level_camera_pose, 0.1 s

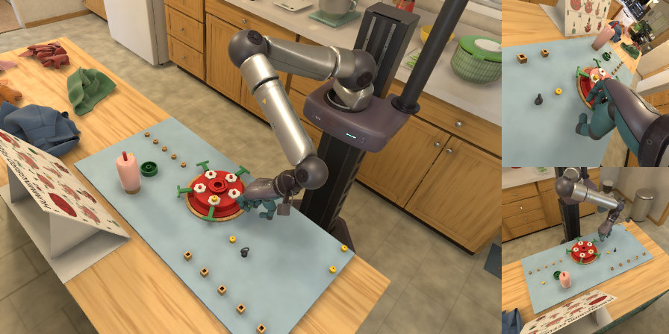R 77 759 574, 0 100 0, -92 0 38, 15, tips 17 26 107, 17 68 108, 6 43 74, -10 40 66, -21 39 59. Base. Camera 843, 6 71 71, 100 -9 0
R519690394500600500408500538015t500500500i500500500m500500500r500500500l500500500 B500500500

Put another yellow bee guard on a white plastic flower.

R535692385500600500406500533015l500500501
